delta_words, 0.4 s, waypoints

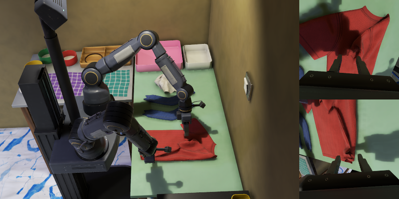R -74 1300 1003, -1 88 47, 2 47 -88, 50. L 112 1312 1151, 1 95 -31, 3 -31 -95, 41. Base. Camera 1368, -4 68 73, 100 6 0

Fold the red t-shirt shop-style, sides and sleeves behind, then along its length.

R left 3 down 3 away 3 L left 1 down 3 near 5 tipaway 3 ccw 5 tipleft 1 close 3 B500500500
